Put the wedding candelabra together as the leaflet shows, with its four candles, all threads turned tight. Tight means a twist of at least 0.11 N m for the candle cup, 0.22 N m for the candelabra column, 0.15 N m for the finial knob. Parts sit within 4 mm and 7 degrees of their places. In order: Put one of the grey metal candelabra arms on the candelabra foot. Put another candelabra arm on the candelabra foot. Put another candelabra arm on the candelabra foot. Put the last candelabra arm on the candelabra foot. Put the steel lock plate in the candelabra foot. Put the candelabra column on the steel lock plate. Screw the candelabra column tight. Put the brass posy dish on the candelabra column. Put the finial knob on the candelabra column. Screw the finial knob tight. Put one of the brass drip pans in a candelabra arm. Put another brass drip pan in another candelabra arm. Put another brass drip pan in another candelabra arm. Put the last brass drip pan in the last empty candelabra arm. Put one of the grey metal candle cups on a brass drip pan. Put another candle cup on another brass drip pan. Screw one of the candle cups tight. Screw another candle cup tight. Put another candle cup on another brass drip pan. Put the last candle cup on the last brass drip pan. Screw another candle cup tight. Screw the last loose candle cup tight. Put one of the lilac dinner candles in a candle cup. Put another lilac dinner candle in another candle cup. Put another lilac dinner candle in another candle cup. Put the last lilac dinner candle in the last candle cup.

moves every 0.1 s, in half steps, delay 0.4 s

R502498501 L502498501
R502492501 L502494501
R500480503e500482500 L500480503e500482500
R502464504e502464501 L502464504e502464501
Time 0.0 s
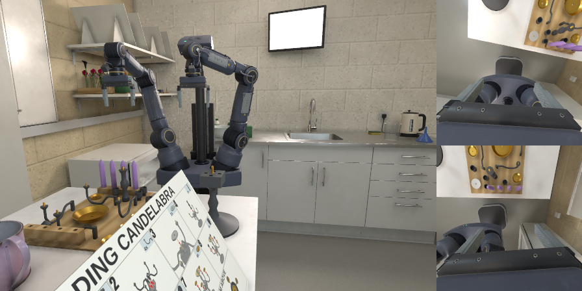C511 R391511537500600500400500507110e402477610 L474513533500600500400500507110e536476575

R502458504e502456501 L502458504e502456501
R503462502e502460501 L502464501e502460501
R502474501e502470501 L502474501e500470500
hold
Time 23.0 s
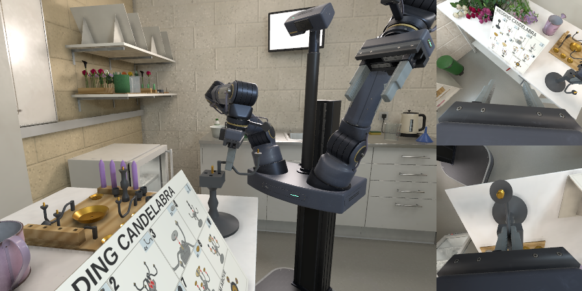C511 R507556440482598505478501402007e501499514 L568501369445579472455500589060e630469457

R500510503
R499508504
R499508504
R500508503
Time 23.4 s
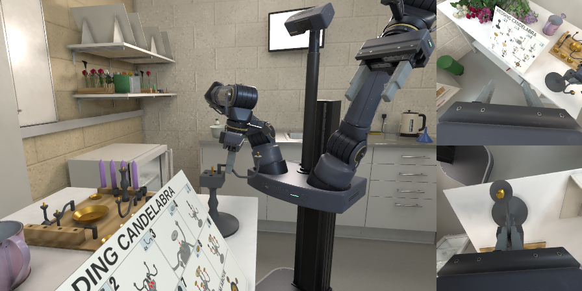C511 R508558440482598505478501402007e501500514 L568501369445579472455500589060e630469457

R500510503
R500510503
R500508503
R500506503
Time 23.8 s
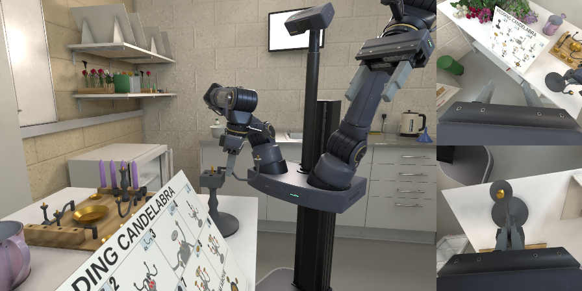C511 R507561440482598505478501402007e500501514 L568501369445579472455500589060e630469457

R500504503
R500502503
hold
R500500503
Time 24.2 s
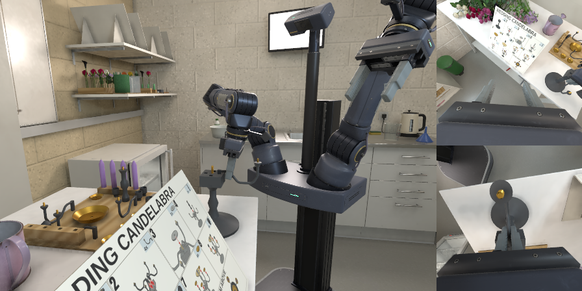C511 R507563440482598505478501402007e499502513 L568501369445579472455500589060e630469457

hold
hold
R500500503498500499519
hold
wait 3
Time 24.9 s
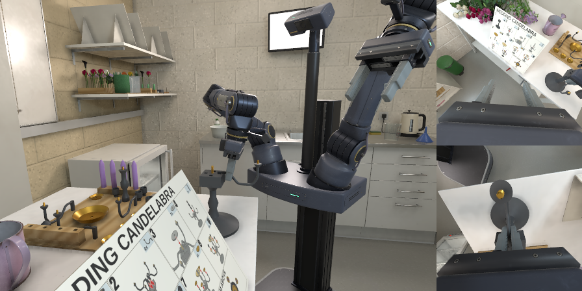C511 R507564440481598505478501402007e499502513 L568501369445579472455500589060e630469457

hold
R499492504 L501500508
R499480504 L503504519502498497500
R503466507 L505508538503496492500
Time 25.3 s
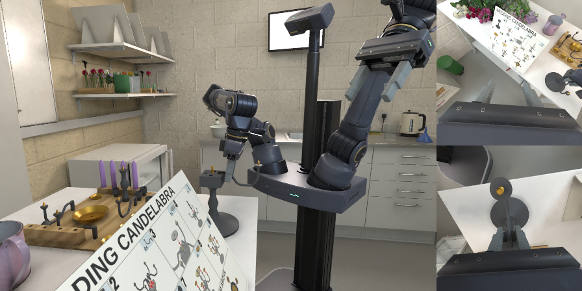C511 R507564440482598504478500402026e499502514 L568501369445579472455500589060e630469457

R502456514500502500500 L507512561505494489500
R502452533501516498534 L510518580508492486500
R503454558499540494500 L512524594509490484500
R504458578496560492500e488466562 L513526600510490482500
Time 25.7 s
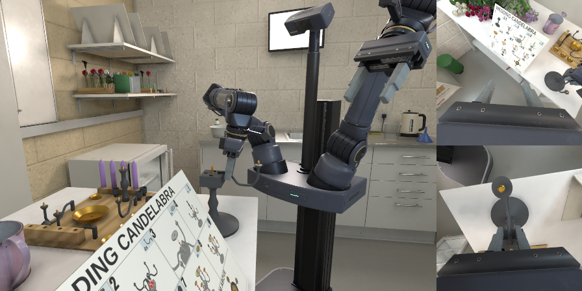C511 R507562440482598504478500402026e499502514 L569502371447580472454500589060e631469458

R504458588494570491500e487464579 L513526604511490481500
R503460590494570491500 L512526601513490482500
R503462590495570494500 L513526600513490482500
R506462589493572493500 L514526602513490482500
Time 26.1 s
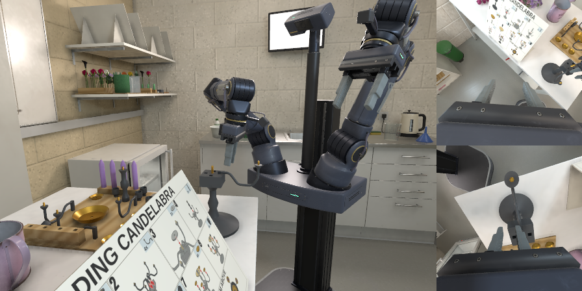C511 R508552449486599507459500409026e500496519 L571507388457586474448500585060e642469465

R506462589492572494500 L514526602514490483500
R503462590492572494500 L513528604514490483500
R504462588491572496500 L514526602514490483500
R504462588491570499500 L513524597513490485500
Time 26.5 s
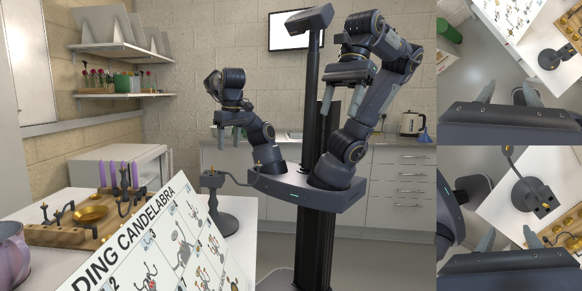C511 R509544467495600507419500441060e499487538 L574513410471593478442501581060e652471468

R503460587491570499500 L513522587514490488500
R501460586490570500500 L511516568511492491500
R502462584491570503500 L505510545507496493500
R502464584492568504500 L503506527
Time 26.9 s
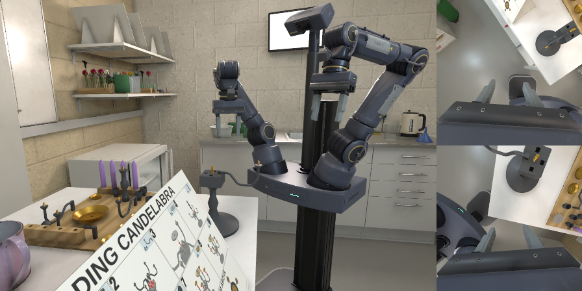C511 R509536486500600500400500492060e509476561 L576518431484598486435501576060e657473470

R500466580495564504500
R499470568495554504500e603500523
R500478549498538503500e575502511
R501488527499520502500
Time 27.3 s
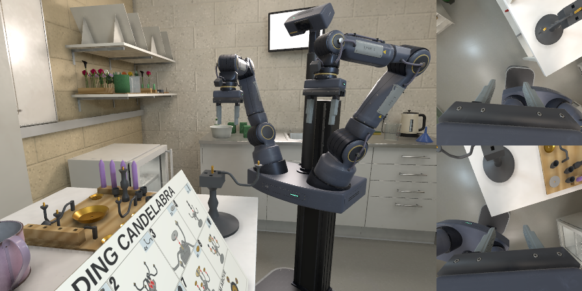C511 R510528505497600493410500544060e534469581 L578522444491599491432501573060e658474469

hold
hold
hold
hold
